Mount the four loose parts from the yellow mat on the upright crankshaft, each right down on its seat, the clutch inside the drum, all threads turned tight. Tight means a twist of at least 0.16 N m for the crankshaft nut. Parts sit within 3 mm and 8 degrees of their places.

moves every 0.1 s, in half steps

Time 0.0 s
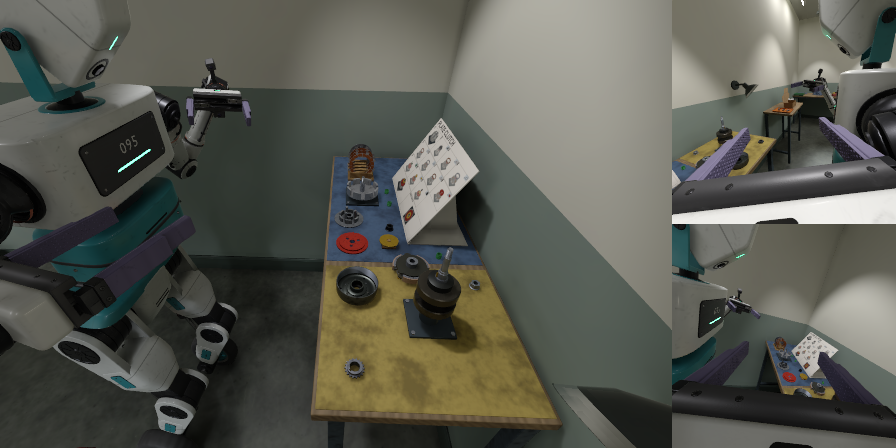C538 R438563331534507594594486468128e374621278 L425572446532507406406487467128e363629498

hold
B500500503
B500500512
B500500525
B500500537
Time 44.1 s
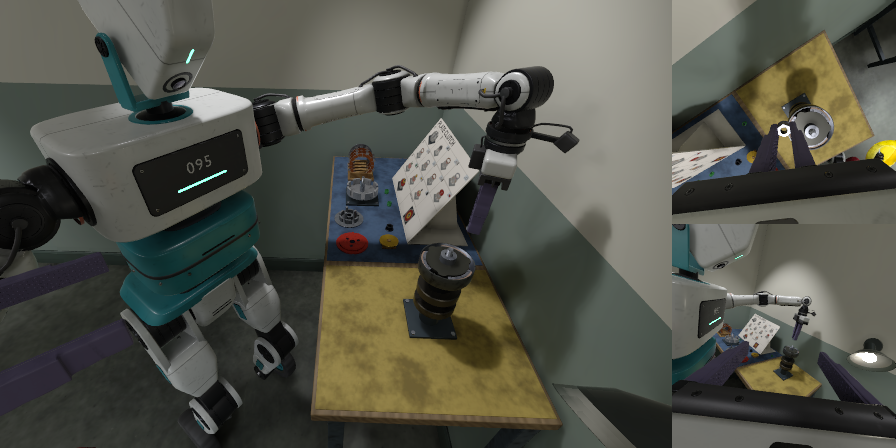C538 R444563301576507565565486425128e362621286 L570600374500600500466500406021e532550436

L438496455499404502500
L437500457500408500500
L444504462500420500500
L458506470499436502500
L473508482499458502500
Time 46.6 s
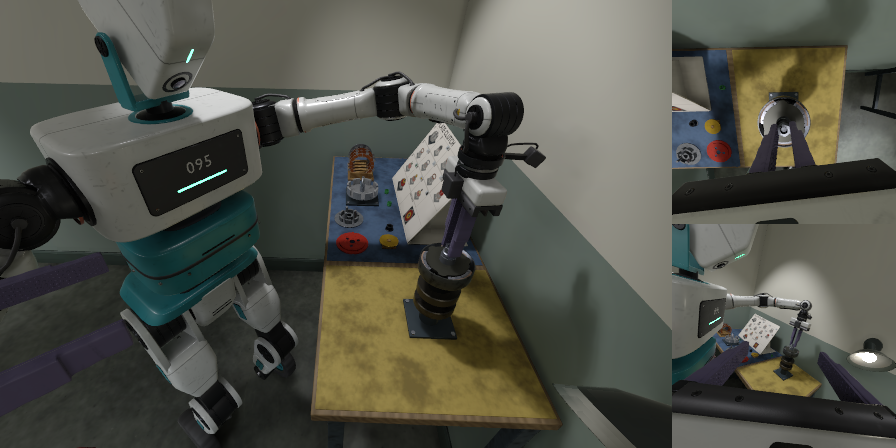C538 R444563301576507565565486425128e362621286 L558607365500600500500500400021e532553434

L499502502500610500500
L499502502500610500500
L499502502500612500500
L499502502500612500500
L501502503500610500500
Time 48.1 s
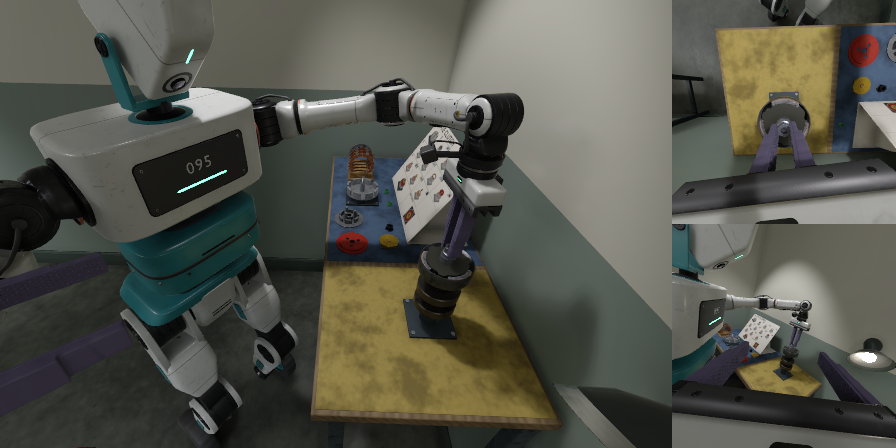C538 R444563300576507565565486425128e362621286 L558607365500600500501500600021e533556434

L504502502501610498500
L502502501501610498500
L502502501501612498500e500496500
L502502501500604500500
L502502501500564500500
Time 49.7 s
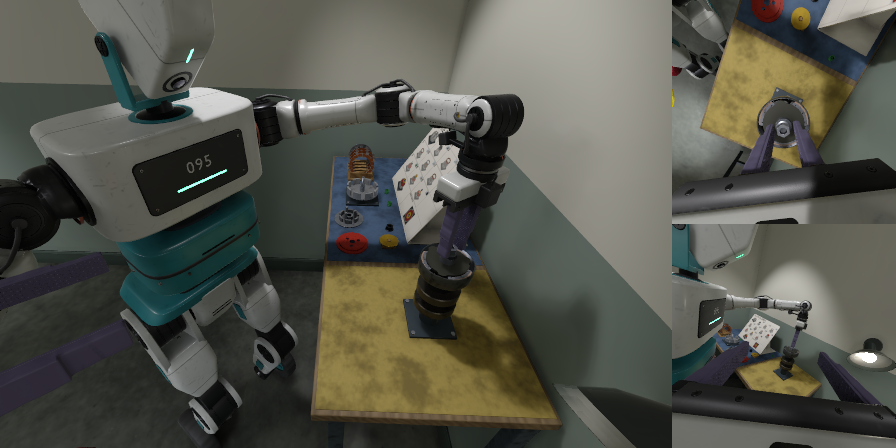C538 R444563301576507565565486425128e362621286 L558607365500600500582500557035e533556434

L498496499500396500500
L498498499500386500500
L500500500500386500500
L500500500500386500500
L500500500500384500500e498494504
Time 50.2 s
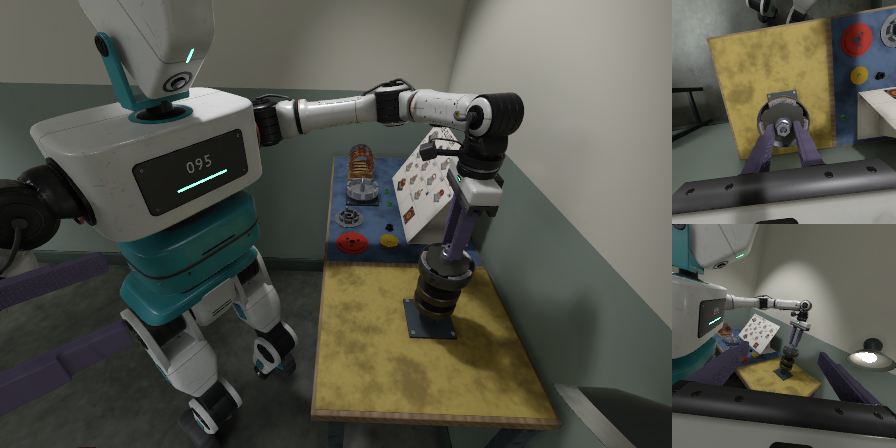C538 R444563301576507565565486425128e362621286 L558607365500600500492500600035e533556434

L500500500500384500500
L500500500500384500500
L500502500500386500500
L500500500498386499500
L500500500498384499500e498490504
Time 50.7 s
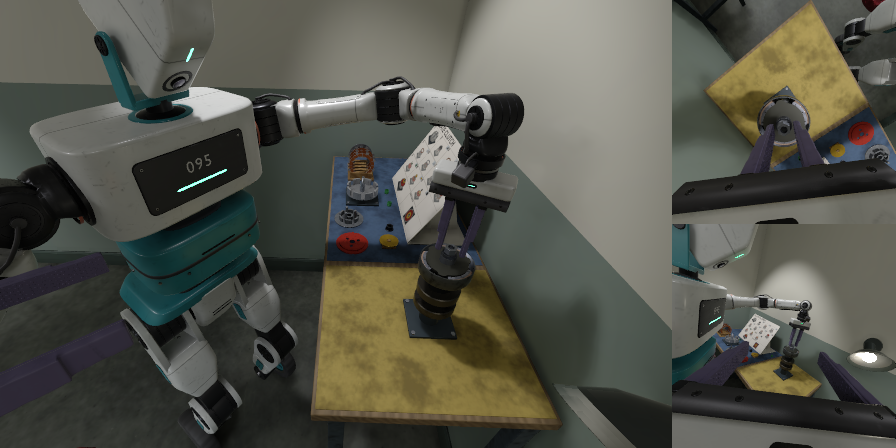C538 R444564300576507565565486425128e362621286 L558607365500600500408500539035e533555434

L500500500500384500500
L500500500500386500500
L500500500500386500500
L500500500500384500500
L500500500500384500500
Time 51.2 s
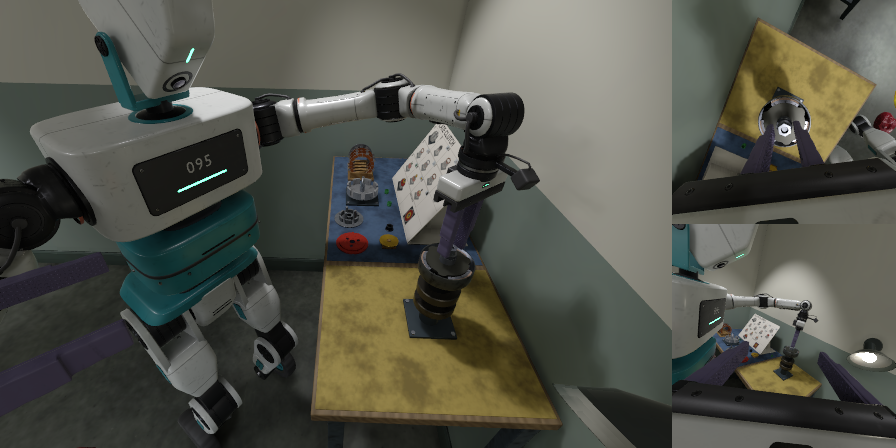C538 R444563301576507565565486425128e362621286 L558607365500600500423500436035e532553434

L500500500498384499500
L500500500498384499500e498490504
L500500500500386500500
L500500500500386500500
L500500500500386500500
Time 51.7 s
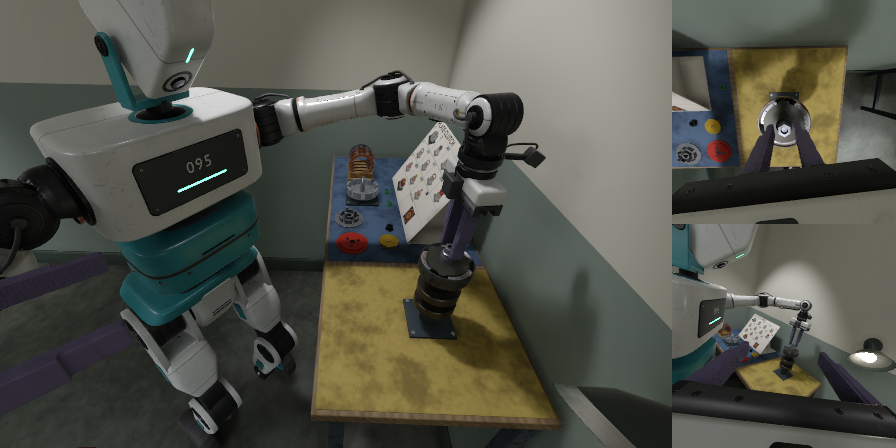C538 R444563300576507565565486425128e362621286 L558607365500600500521500402035e532552435

L500500500500384500500
L500500500500384500500
L500500500500412500465
L500500500500458500500
hold
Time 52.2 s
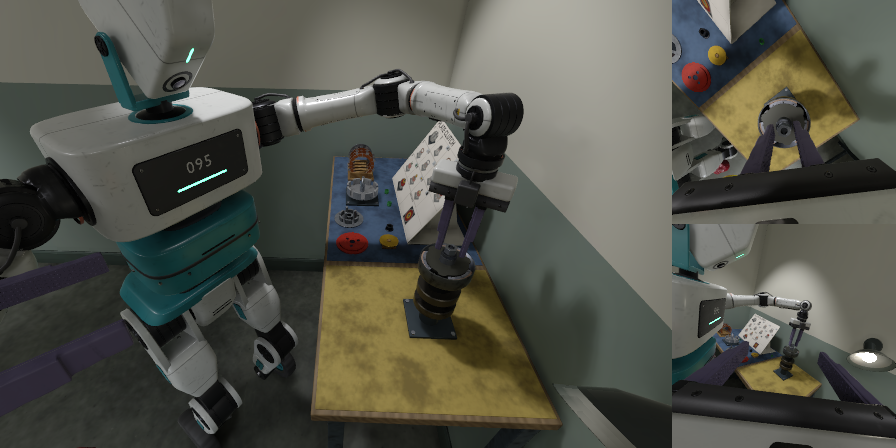C538 R444563301576507565565486425128e362621286 L558607365500600500587500451035e532551435

hold
L500500500500500500500
hold
L500500500500526500500
L500500500500572500500
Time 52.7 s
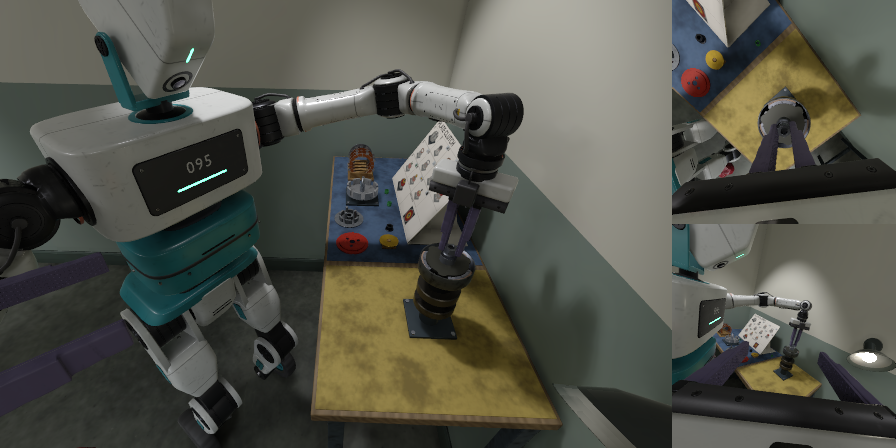C538 R444563301576507565565486425128e362621286 L558607365500600500579500438021e532551435

L500500500500604500500e500500500
L500500500500614500500
L500500500500616500500
L500500500500616500500
L499500502500616500500
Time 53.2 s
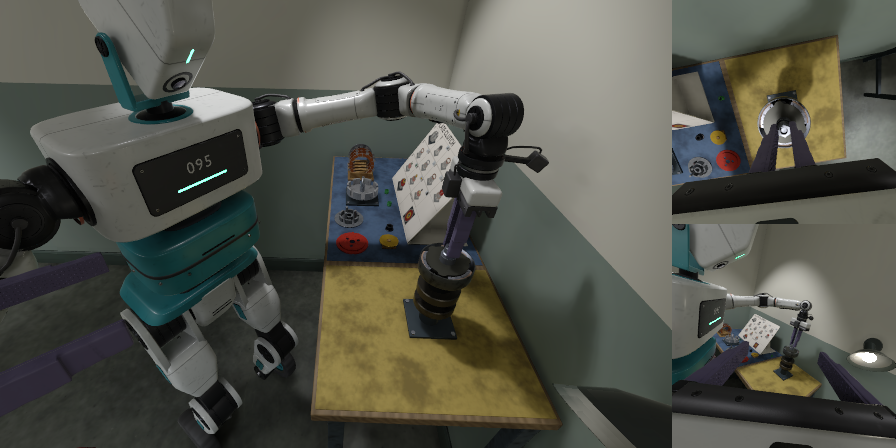C538 R444563300576507565565486425128e362621286 L558607365500600500483500401021e532552434

L499500502500616500500
L499500502502616501500
L499500502500614500500
L499500502500614500500e499498502
L498500504503616499500
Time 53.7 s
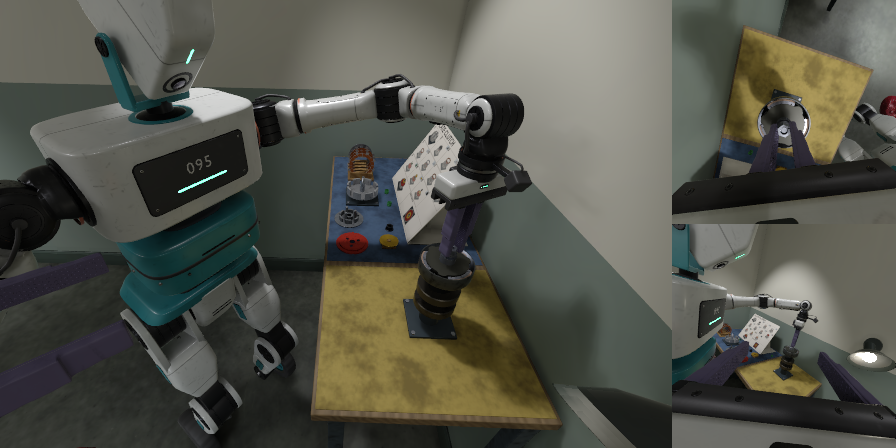C538 R444564300576507565565486425128e362621286 L558607365500600500405500470021e532554434

L500500504501616498500
L500500504500616500500
L501500503502616501500
L501500503503614499500
L503500503501614498500
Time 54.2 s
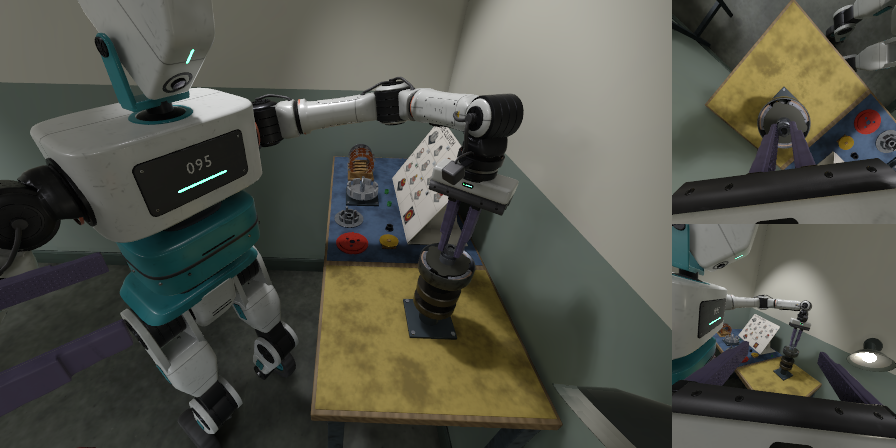C538 R444563300576507565565486425128e362621286 L558607365500600500429500571021e533555434

L503500503500616500500
L503500503501616498500
L503502503501614498500e499496502
L504502502501614498500
L504502502501616498500
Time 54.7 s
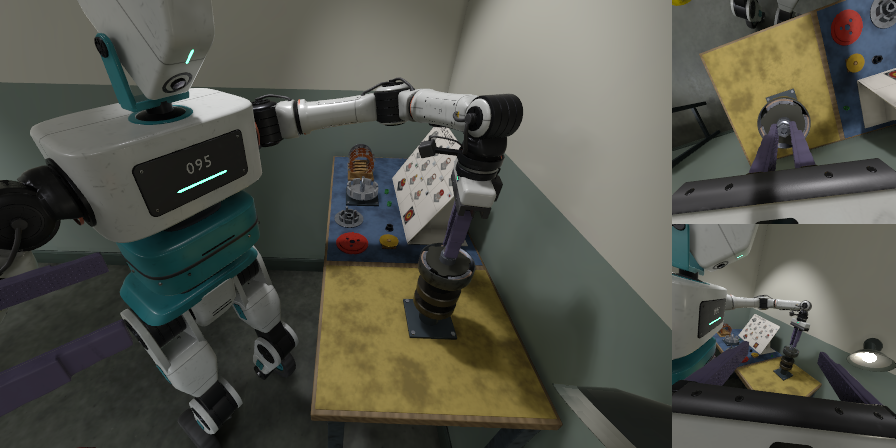C538 R444564300576507565565486425128e362621286 L558607365500600500530500595021e533556434

L504502502500616500500
L504502502500616500500
L502502501501588498500
L503502499501542498500
hold
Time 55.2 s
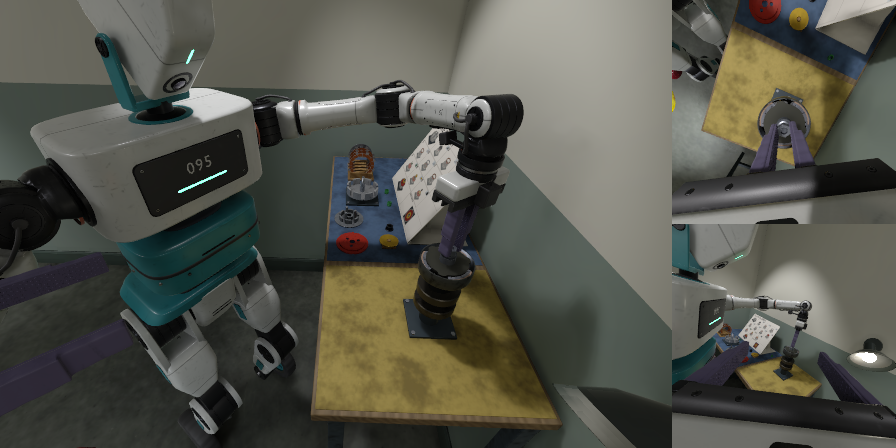C538 R444563301576507565565486425128e362621286 L558607365500600500586500550021e533557434

hold
L503502499500500500514
hold
hold
hold
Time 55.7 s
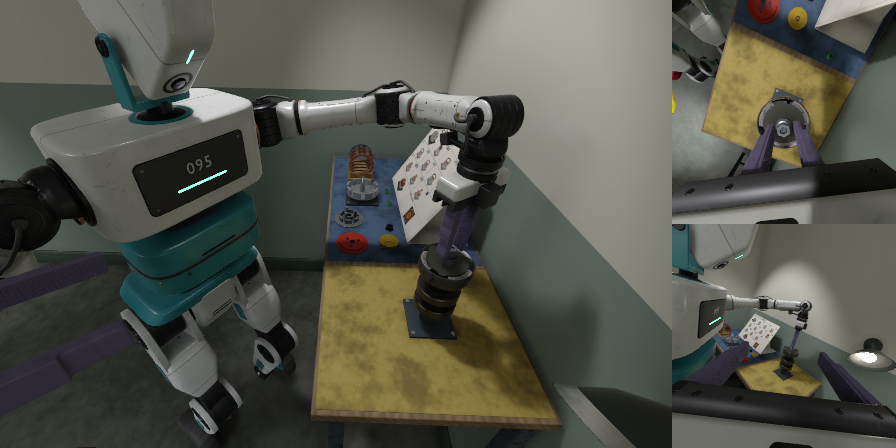C538 R444564300576507565565486425128e362621286 L558608365500600500587500550035e533557434

L500500500500492500500
L500498500500450500500
L500498500500408500500
L500500500500390500500
L500500500500386500500e498490504
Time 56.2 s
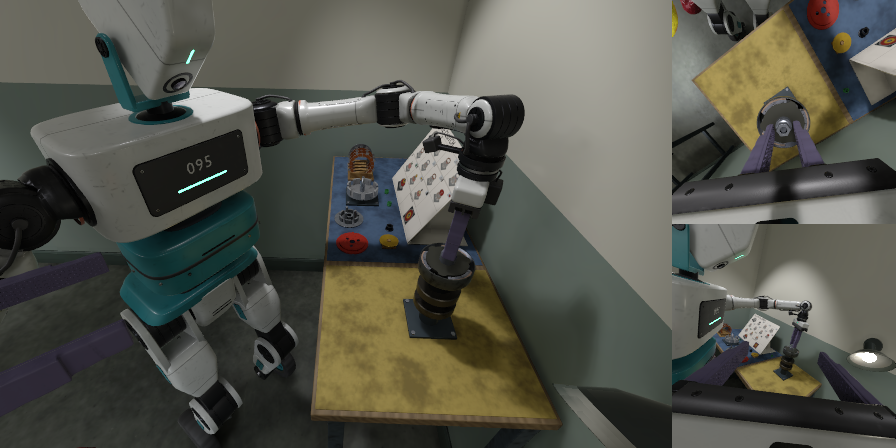C538 R444563301576507565565486425128e362621286 L558608365500600500536500593035e533557434

L500500500500384500500
L500498500500384500500
L500500500500384500500
L500500500500384500500
L498500499500386500500
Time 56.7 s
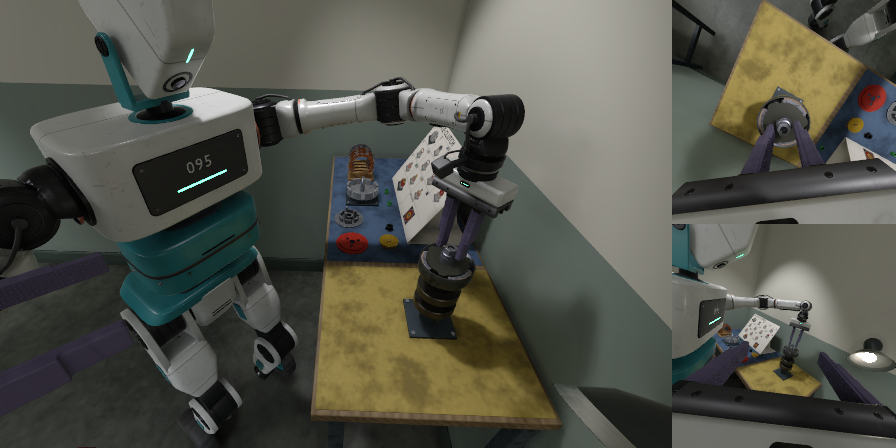C538 R444564301576507565565486425128e362621286 L558607365500600500433500574035e533555434

L500500500500386500500
L500500500500384500500
L500500500498384499500e499490502
L500500500501386498500
L500500500500386500500
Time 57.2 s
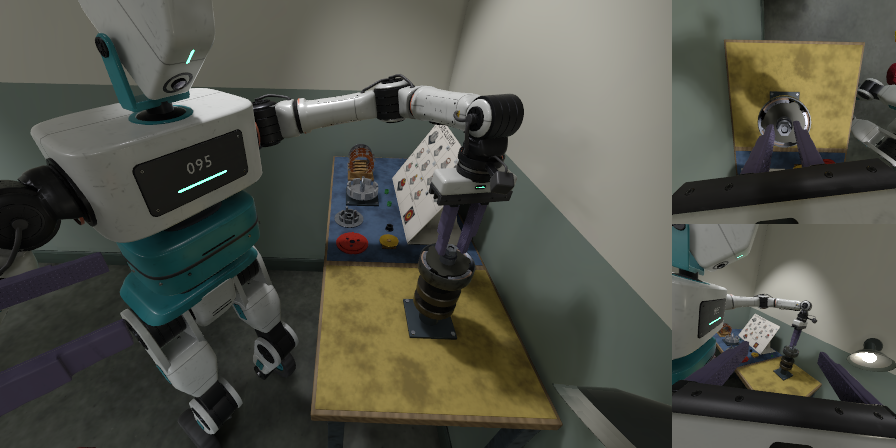C538 R444563301576507565565486425128e362621286 L558607365500600500403500476035e532554434

L500500500500384500500
L499500502500384500500
L500500500500386500500
L500500500500386500500
L500500500500384500500
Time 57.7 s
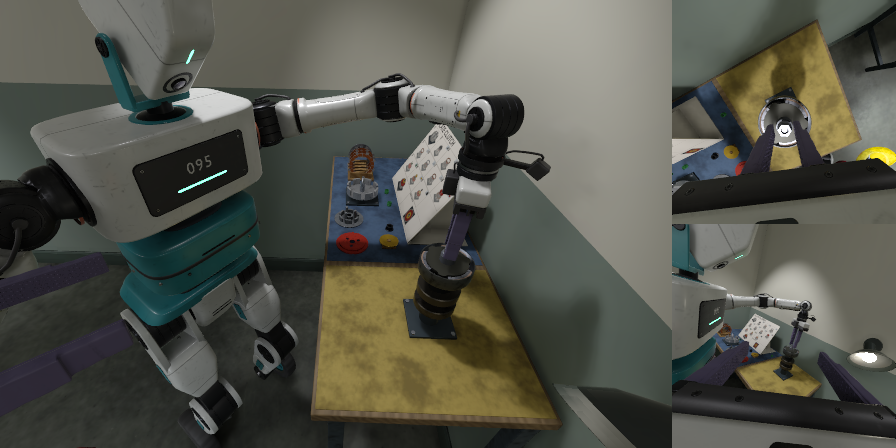C538 R444563300576507565565486425128e362621286 L558607365500600500477500403035e532553434

L500500500500384500500e497486503
L500500500500384500500
L500498500500386500500
L501500498500386500500
L500500500500392500465
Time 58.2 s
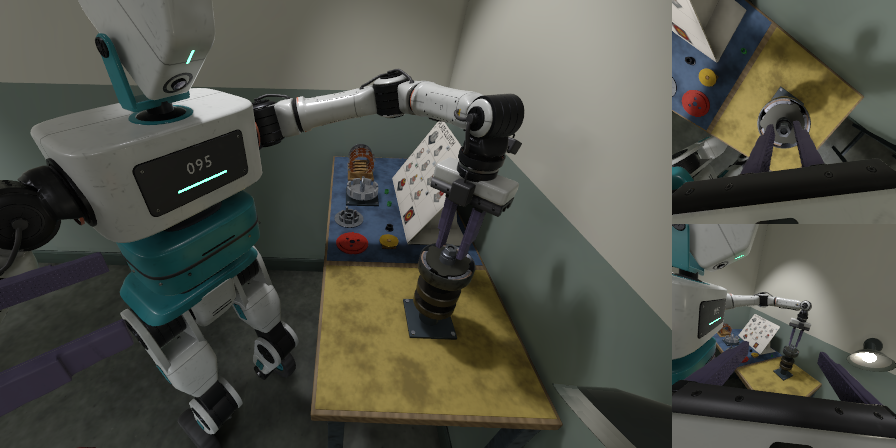C538 R444563301576507565565486425128e362621286 L558607365500600500575500434035e532551435

L498500499500432500500
hold
hold
hold
hold
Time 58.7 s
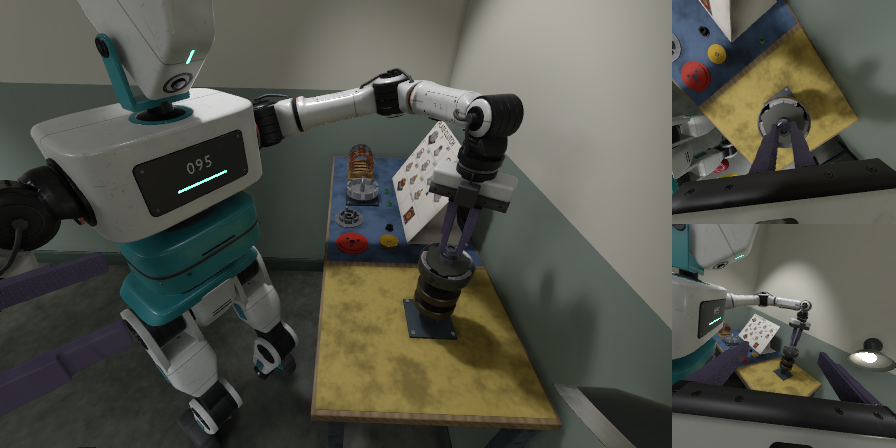C538 R444563301576507565565486425128e362621286 L558607365500600500587500450021e532551435

L500500500500508500500
L500500500500548500500
L500502500500592500500
L500502500500612500500
L500502500500614500500
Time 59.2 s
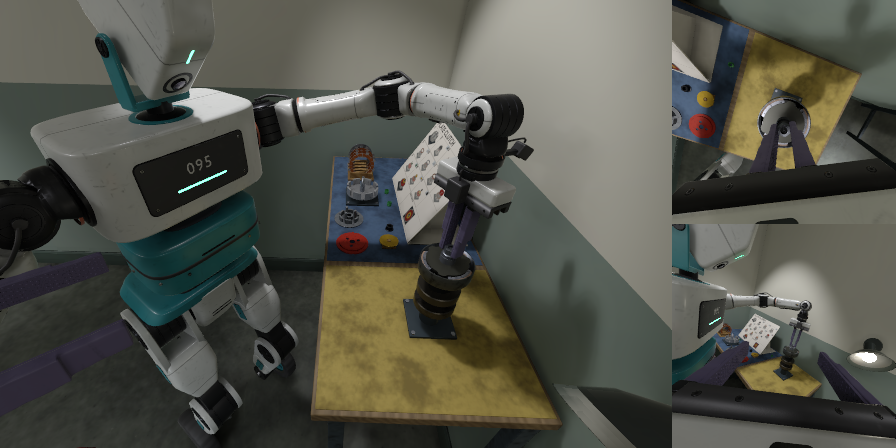C538 R444563301576507565565486425128e362621286 L558607365500600500536500407021e532552434

L500502500500614500500
L499502502500616500500
L499502502500616500500
L499502502501616498500e500496500
L499502502501616498500
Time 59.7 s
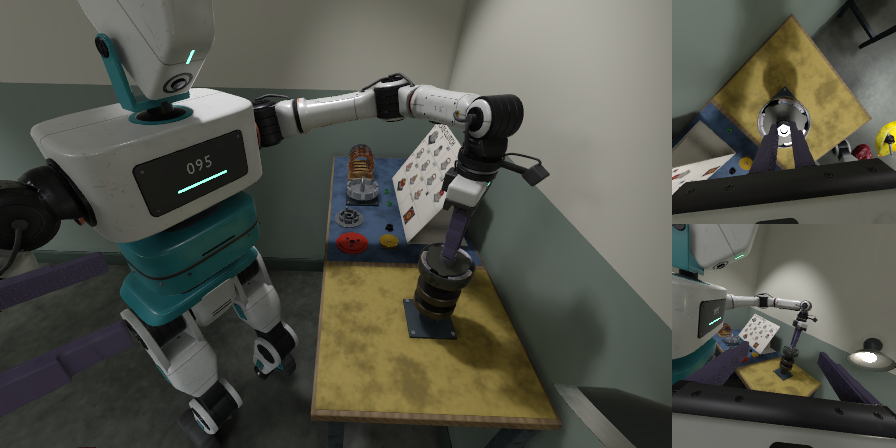C538 R444564300576507565565486425128e362621286 L558607365500600500434500425021e532553434

L501502503500614500500
L501502503500614500500
L501502503500616500500
L501502503502616501500
L501502503500614500500
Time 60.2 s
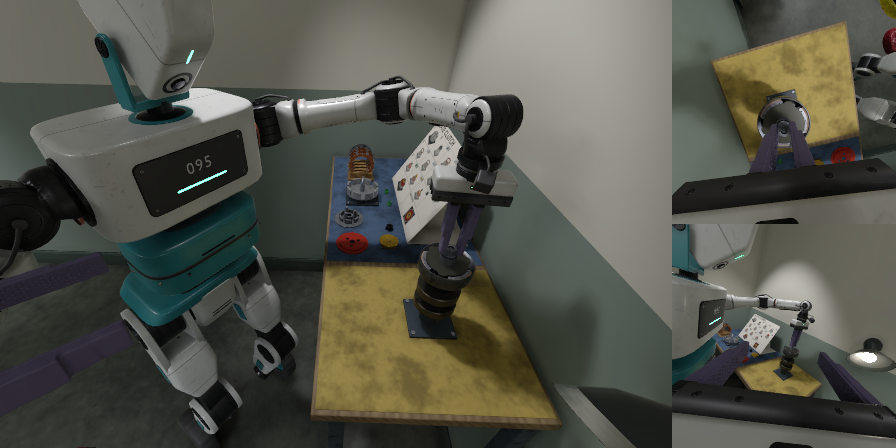C538 R444563300576507565565486425128e362621286 L558607365500600500403500524021e533555434

L501502503500614500500
L501502503501616498500
L501502503501616498500
L501502503503616499500e499500502
L501502503501616498500
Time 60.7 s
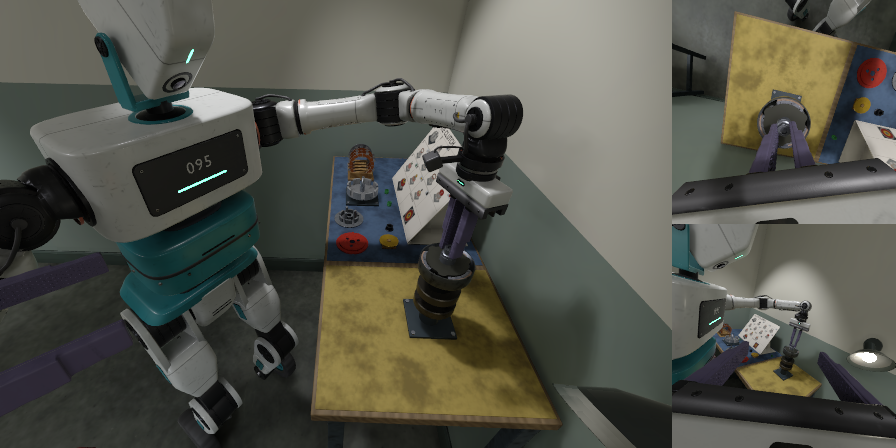C538 R444563300576507565565486425128e362621286 L558608365500600500477500597021e533556434

L502502501501614498500
L502502501501614498500
L502502501500616500500
L502502501500616500500
L502502501501608498500
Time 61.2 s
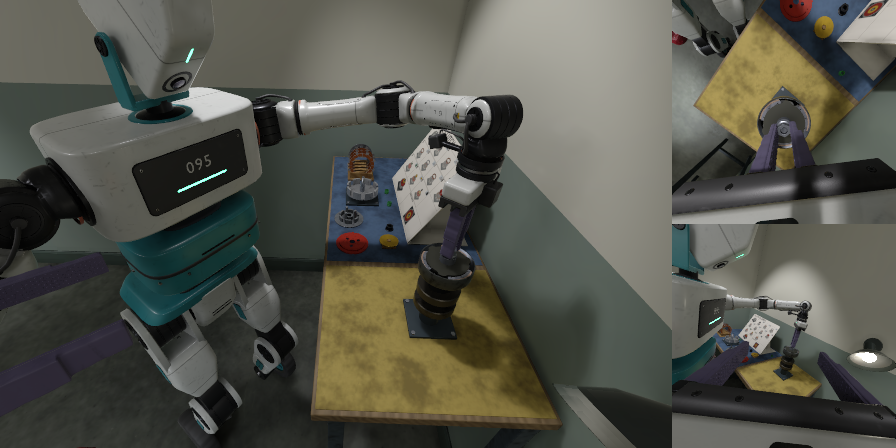C538 R444563301576507565565486425128e362621286 L558608365500600500575500566021e533557434

L502502501501566498500
L502502501500524500500e498494504
hold
hold
L502502501500498500514
hold
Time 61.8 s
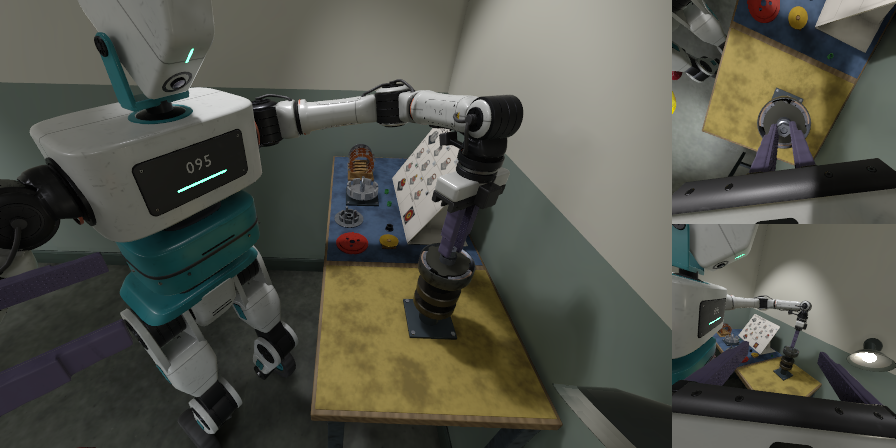C538 R444563300576507565565486425128e362621286 L558608365500600500587500550021e533557434

hold
hold
hold
hold
L498500499500492500500
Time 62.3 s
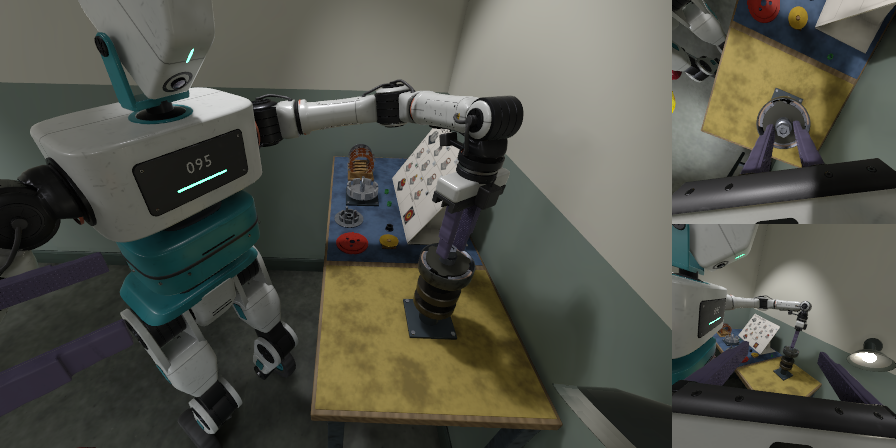C538 R444563301576507565565486425128e362621286 L558608365500600500586500551035e533557434

L500500500500452500500
L500500500500408500500
L500498500500388500500
L500498500500386500500
L500500500500386500500
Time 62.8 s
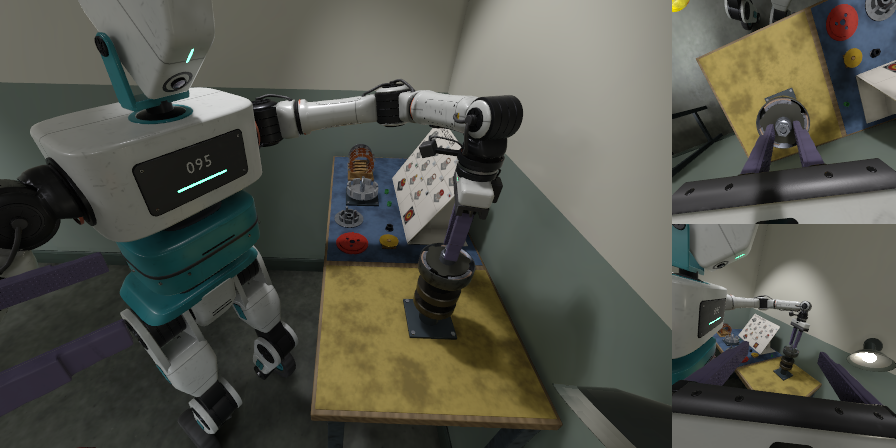C538 R444563301576507565565486425128e362621286 L558608365500600500515500599035e533556434

L500500500500384500500
L501500498500384500500
L500500500500386500500e498488499
L500500500500386500500
L500500500498384499500
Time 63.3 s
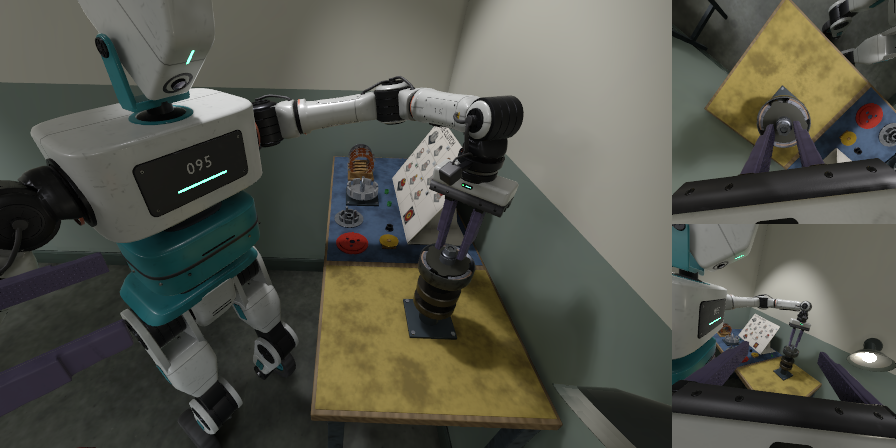C538 R444563301576507565565486425128e362621286 L558608365500600500419500559035e533555434

L498500499498384499500
L500500500500386500500
L500500500500386500500
L500500500500384500500
L500500500500384500500
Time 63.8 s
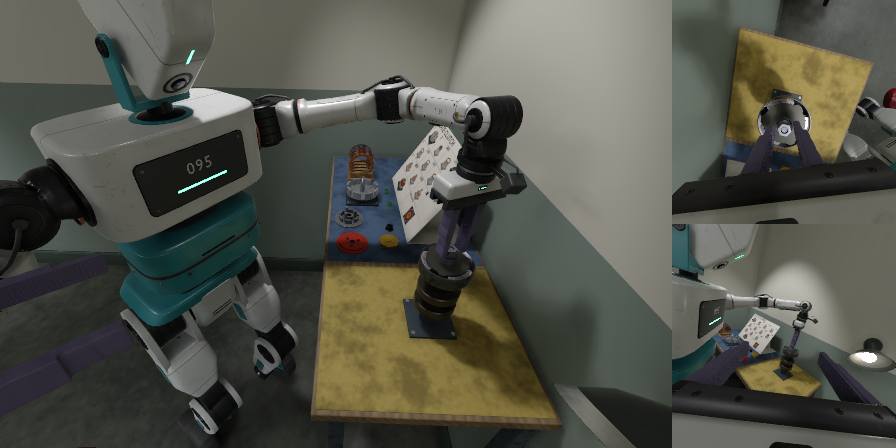C538 R444563301576507565565486425128e362621286 L558608365500600500411500455035e532554434

L500500500500384500500
L500500500500386500500e498492506
L500500500498386499500
L500500500498384499500
L500502500500384500500
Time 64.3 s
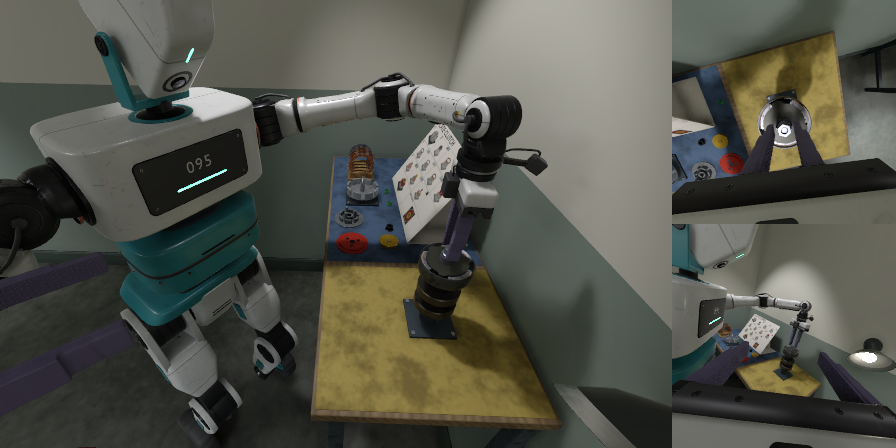C538 R444564301576507565565486425128e362621286 L558608365500600500499500400035e532553435

L500500500500384500500
L500500500500386500500
L500500500500386500500e497490503
L500500500500392500465
L500498500500432500500
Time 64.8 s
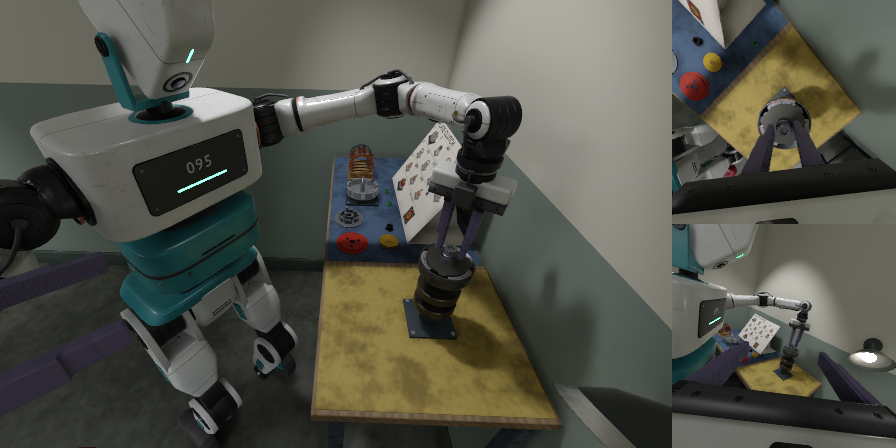C538 R444563301576507565565486425128e362621286 L558608365501600500585500447035e532551435

hold
L500500500
hold
hold
L500502500500508500500
L500502500500548500500
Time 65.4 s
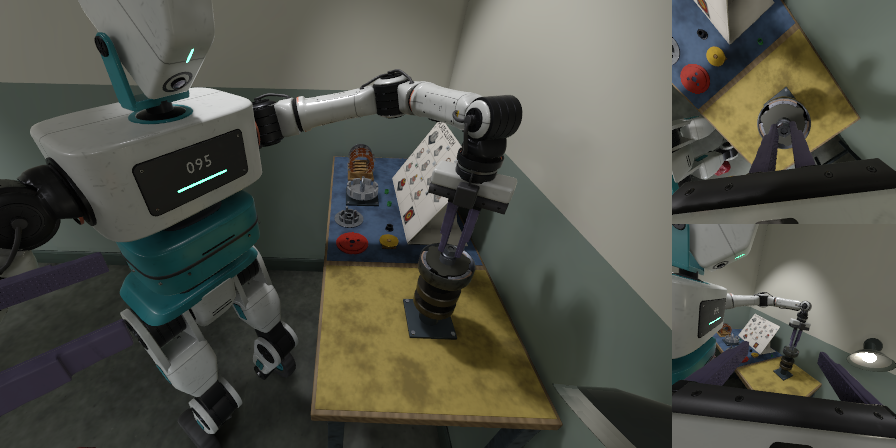C538 R444563301576507565565486425128e362621286 L558608365501600500583500444021e532551435

L500502500500592500500
L500502500500612500500
L500502500500614500500
L500502500502614501500
L499502502502616501500
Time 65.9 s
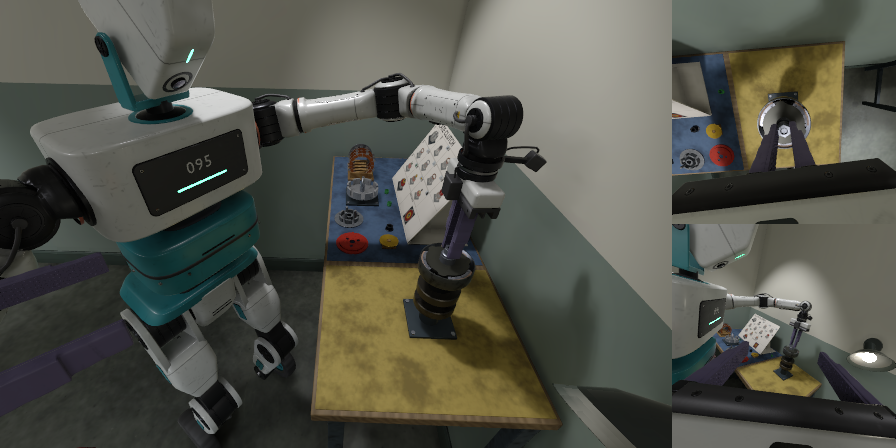C538 R444563300576507565565486425128e362621286 L558608365500600500493500400021e532553434

L499502502500616500500e500498500
L499502502500614500500
L499502502500614500500
L499502502500616500500
L499502502500616500500
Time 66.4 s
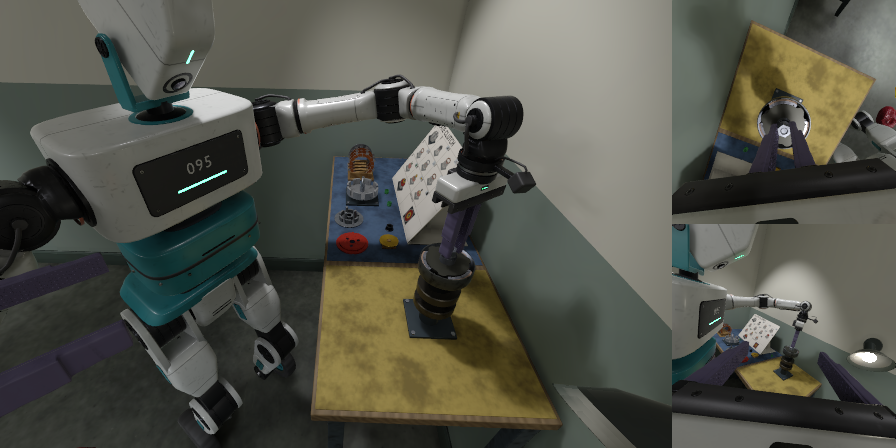C538 R444564300576507565565486425128e362621286 L558608365500600500408500460021e532554434

L501502503500614500500
L500502504500614500500
L501502503501616498500
L501502503501616498500
L503502503501614498500e500496500
